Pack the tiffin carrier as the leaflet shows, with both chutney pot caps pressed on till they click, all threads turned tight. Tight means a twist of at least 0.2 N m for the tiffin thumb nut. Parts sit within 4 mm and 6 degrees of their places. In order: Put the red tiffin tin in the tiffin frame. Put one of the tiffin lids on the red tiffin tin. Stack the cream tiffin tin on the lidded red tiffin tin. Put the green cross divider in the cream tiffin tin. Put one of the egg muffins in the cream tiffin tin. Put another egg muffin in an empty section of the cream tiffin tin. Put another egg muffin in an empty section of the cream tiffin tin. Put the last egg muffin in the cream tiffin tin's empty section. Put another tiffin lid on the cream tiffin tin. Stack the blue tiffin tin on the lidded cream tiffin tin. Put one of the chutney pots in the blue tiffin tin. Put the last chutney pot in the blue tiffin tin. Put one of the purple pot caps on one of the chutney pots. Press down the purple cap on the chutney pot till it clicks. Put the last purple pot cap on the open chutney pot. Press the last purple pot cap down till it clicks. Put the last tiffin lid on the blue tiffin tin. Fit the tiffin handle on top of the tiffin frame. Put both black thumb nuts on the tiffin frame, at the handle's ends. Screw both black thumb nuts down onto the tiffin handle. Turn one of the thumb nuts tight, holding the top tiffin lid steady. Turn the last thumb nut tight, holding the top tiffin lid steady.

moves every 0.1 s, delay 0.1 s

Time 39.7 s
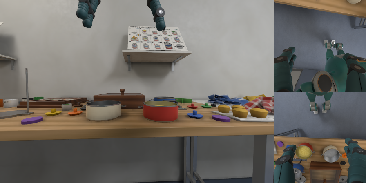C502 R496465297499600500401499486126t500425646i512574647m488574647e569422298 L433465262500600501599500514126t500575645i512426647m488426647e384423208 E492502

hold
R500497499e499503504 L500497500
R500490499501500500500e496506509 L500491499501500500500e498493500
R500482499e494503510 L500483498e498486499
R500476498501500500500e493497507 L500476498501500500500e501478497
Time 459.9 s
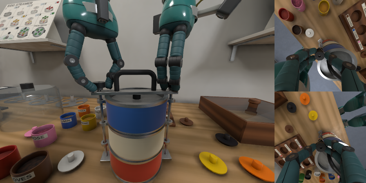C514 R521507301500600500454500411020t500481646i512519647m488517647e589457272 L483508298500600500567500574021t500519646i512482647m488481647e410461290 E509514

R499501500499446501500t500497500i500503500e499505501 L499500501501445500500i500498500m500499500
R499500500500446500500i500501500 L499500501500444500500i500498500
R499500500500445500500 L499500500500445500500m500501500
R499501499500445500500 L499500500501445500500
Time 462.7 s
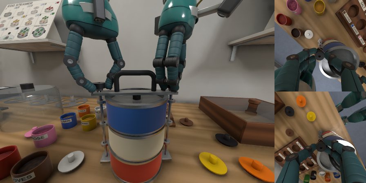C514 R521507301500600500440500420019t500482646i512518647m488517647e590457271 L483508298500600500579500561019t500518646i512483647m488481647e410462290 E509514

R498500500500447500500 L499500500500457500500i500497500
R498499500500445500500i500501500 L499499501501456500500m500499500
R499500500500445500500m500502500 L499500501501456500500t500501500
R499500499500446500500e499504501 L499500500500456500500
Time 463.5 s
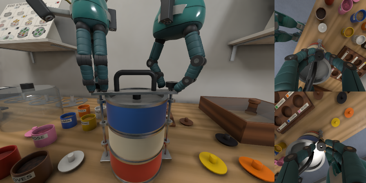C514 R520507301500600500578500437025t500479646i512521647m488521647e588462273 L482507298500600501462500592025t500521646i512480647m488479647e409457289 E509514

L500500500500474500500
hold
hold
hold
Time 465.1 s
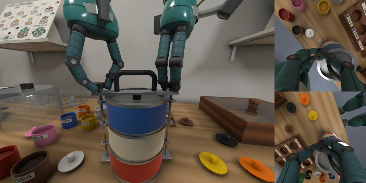C514 R521507301500600500441500419015t500484645i512517647m488516646e590458272 L483508298500600500578500563015t500516646i512484646m488483646e410461290 E509514

hold
hold
hold
R500500500500502500500t500506498i500496499m500496499 L500500499500502501500t500494498i500504499m500504499
R500500499500500500500t500499500i500499500m500499500 L499499499500500501500t500500499i500501500m500501500
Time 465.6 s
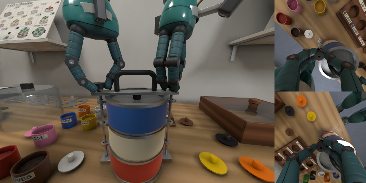C514 R521507301500600500438500422015t500484645i512517647m488516646e590457272 L483508298500600501580499560016t500516646i512484646m488483646e410461290 E509514

R499500499500480500500t500498500i500501500m500502500e499499500 L499499499500480500500t500501500i500498500m500499500
R499500500500458500500t500498500i500503500m500503500 L499500500500457500500t500502500i500497500m500497500
R499500500500448500500t500498500i500504500m500504500 L499500500501447500500t500503500i500496500m500496500
R499500500499446500500i500503500 L499500500501445500500m500498500
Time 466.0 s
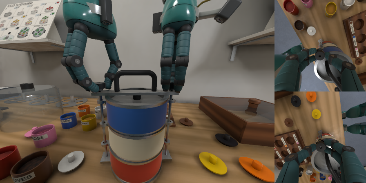C514 R521507301500600500473500404021t500481646i512519647m488518647e589458272 L483508298500600500550500587021t500519646i512482647m488481647e410460290 E509514

R498500500499445500500t500499500i500501500e498505502 L498500500501445500500i500499500
R498500500500445501500 L498500500501445500500
R499500500500446501500t500499500 L499500500501445500500
R500500499500450500500 L500499500501449500500e499490497
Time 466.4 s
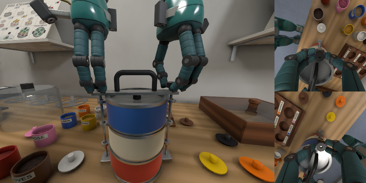C514 R521507301499600499553500415024t500479646i512521647m488520647e589461273 L482508298500600501470499595024t500521646i512480647m488480647e409457289 E509514

R500500500500468500500 L500500500500468500500
L500500500500488500500
hold
R500500500500500500500
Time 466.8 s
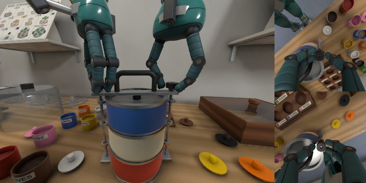C514 R520507301500600499581500441025t500479646i512521647m488520647e588463273 L482508298500600500435499576024t500521646i512480647m488480647e409455288 E509514

hold
Rt500505500i500495500m500496500 Lt500494500i500504500m500505500
R501500500501498500500t500506500i500494500m500495500 L500499500500499499500i500505500
R501500500501500500500t500506500i500494500m500495500 L500499500500501499500t500493500i500505500m500502500
R501500500500520500500t500502499i500498499m500499499 L500499500499521500500t500499499i500505500m500500499
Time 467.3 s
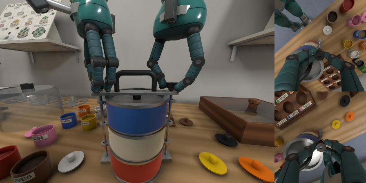C514 R521507300500600500582500442018t500482646i512518647m488517647e589463273 L482508298500600500435500576018t500518647i512483647m488481647e409455288 E509514

R501500500500543500500t500506497i500496498m500497498e501493499 L501500500499543500500t500496498i500501499m500503499
R501500500500553500500t500510496i500493497m500494498 L501500500499553500500t500492497i500504498m500507498
R501500500500554500500t500512495i500491497m500492497 L501500499500555499500t500488496i500506498m500509498
R501500500500554499500 L502500499500555499500t500486495i500508497m500510497
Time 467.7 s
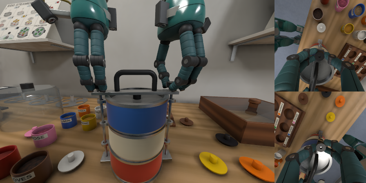C514 R521507301500600500532500405016t500483646i512517647m488516646e589461272 L483508298500600500492500600017t500517646i512484646m488482647e409457289 E509514

R501500500501554499500e501491498 L502500499500555500500
R502500499501555500500 L502500498499555500500
R502499499500551500500 L501500498499552500500
R501499499500532500500 L501500498500533500500e501501500
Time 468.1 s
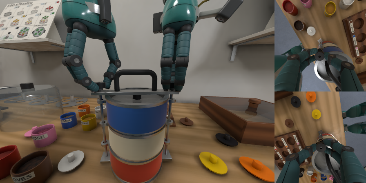C514 R521507301500600500453500412016t500484645i512516647m488516646e590458272 L483508298501600500568500574016t500517646i512485646m488483647e409461290 E509514

hold
hold
R501500500500500500500
Rt500508497i500494498m500494498 L500500499500500500500t500490496i500505498m500507497
R500499499500502500500t500503499i500498499m500498499 L501499498500502500500t500497499i500502499m500502499
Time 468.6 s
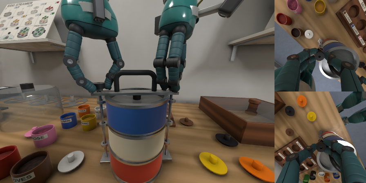C514 R521507301500600500438500422016t500484645i512517647m488516646e590457271 L483508298500600500581499559016t500517646i512485646m488483647e410461290 E509514

R499499499500500500500t500499500i500501500m500501500 L501499498499500500500t500501500i500499500m500499500
R499499499500480500500t500498500i500502500m500502500 L500499499499484500500t500502500i500498500m500498500
R499500499500457500500t500497500i500503500m500503500 L500500499500465500500t500503500i500497500m500497500
R499500499500447500500e499504502 L500500500501456500500t500503500i500497500m500497500
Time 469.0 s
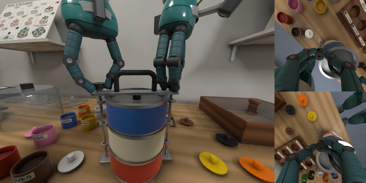C514 R521507300500600500447500415019t500481646i512518647m488517646e590458272 L483508298500600500576500565019t500519646i512484646m488481647e410461290 E509514

R498500500499446500500m500502500 L500500500501455500500i500497500m500499500
R498500500499445500500m500499500 L499500500500456500500
R499500500500445500500m500499500 L499500500500456500500t500501500
R500500500500445500500m500500501e500503500 L499500500500456500500t500501499
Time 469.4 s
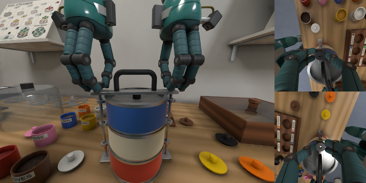C514 R521507300500600500525500403024t500479646i512520647m488520646e589460273 L483507298501600500519500598025t500521646i512480646m488479647e409459289 E509514

R500500499500449500500t500499500 L499499500500456501500t500500499
R499500499500469500500m500501500 L499499500500456501500
R500501500500489500500 L499501500501459500500e499492497
L499500500501474500500
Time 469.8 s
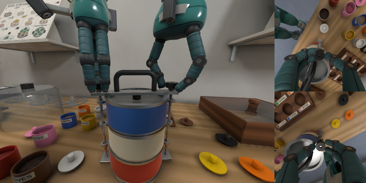C514 R520507300500600500580500440024t500479646i512520647m488520647e589462273 L483507298500600500454500589025t500522646i512480646m488479647e409456289 E509514

L500499500
hold
Lm500501500
Rt500505500i500495500m500496500 L500500500500500500500t500496500i500504500m500505500
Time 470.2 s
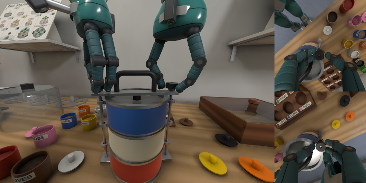C514 R521507300500600500581500442025t500478646i512520647m488520646e589462273 L482508298500600500435500576025t500522645i512480646m488479647e408455288 E509514

R500499500500498500500m500495500 L501500500500498500500t500495500i500505500m500506500
R500499500499500500500t500505500i500494500 L501500499500500500500t500495500m500506500
R501500501499521500500t500501499i500500499m500495500 L501500500499520500500t500499500i500505500m500500499
R501500501500543500500t500500499i500500499m500495500 L501500500499543500500t500497499i500501500m500503499
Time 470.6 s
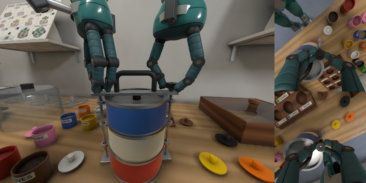C514 R521507300500600500581500442018t500482646i512518647m488516647e589462273 L483508298500600500435500576018t500519646i512483647m488483647e409455288 E509514

R501500501501552500500t500505498i500495498m500498499 L501501500499553500500t500493497i500504498m500506498
R501500501501554500500t500510497i500492498m500496498e502492499 L501501500500555499500t500489495i500506497m500509497
R501500501500555500500t500513496i500489497m500493497 L501500500500555499500t500488495i500507497
R501500500500555499500m500492497 L502500500499555500500t500489496
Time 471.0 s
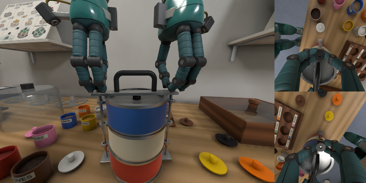C514 R521507301500600500523500403017t500482645i512517647m488516647e589460272 L483508298500600500501500600016t500518645i512485646m488484647e409458289 E509514

R502500499500554499500m500491497e501492497 L502500499499555500500e503504501
R502500499500550500500 L501500499500552500500
R501500499500532500500 L501500499500532500500m500508497
R501500500500512500500 L501500499500511500500
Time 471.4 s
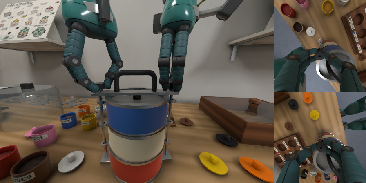C514 R521507300500600500446500416016t500483646i512516647m488515646e590457271 L483508297500600500573500568016t500517645i512484646m488484647e410461290 E509514

Rt500510496i500492497m500493497
Rt500509497i500492498
Rt500506498i500495498m500496498 L501500500500500500500t500492497i500506498m500506498
R500500500500502500500t500502500i500498500m500498500 L500500500500502500500t500497499i500502499m500502499
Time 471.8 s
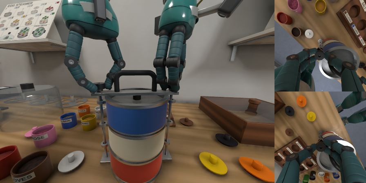C514 R521507301500600500438500422016t500483646i512516647m488516646e590457271 L483508298500600500580500560016t500517645i512484646m488484646e410461290 E509514

R499500500500500500500t500499500i500501500m500501500 L500499500500500500500t500501500i500499500m500499500
R499500500500479500500t500498500i500502500m500502500 L499500500500484500500t500502500i500498500m500498500
R499500500500457500500t500497500i500503500m500503500 L499500500500466500500t500503500i500498500m500498500
R498500500500448500500m500503500e499504502 L499500500500457500500t500502500i500498500
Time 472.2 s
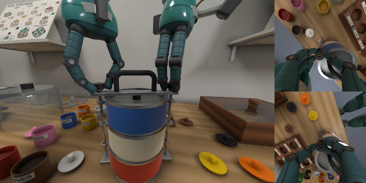C514 R521507301500600500455500411020t500481646i512518647m488517647e589458272 L483508298500600500570500572020t500519645i512483646m488482647e410461290 E509514

R498500500500446500500i500502500 L500499501501455500500
R499500500500445500500 L499500501501456500500
R499500500499445501500t500499499m500501500 L499500500500456500500m500499500
R499500499499445500500e499504501 L499500500500456500500
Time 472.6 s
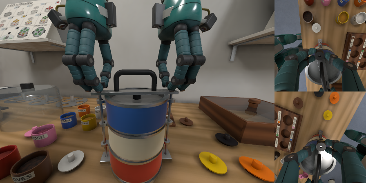C514 R520507301500600500535500406024t500479646i512521647m488520647e589460273 L483508298500600500510500599023t500521645i512481646m488481647e409459289 E509514

R500500499500449500500 L499500500501456500500i500499500e499490497
R500500500500469500500 L499499500501456500500
R500500500500489500500 L500500499500459500500
Ri500500499 L500500500500474500500t500501500
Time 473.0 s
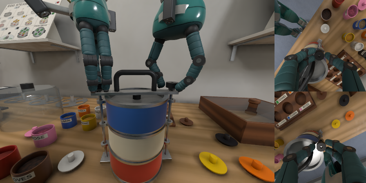C514 R520507301500600500581500441025t500478645i512521647m488520647e588462273 L482507298501600500447500585023t500521645i512480646m488480647e408456288 E509514

hold
hold
hold
R500500500500498501500t500504500i500496500m500495500 L500500500499498501500t500496500i500504500m500505500
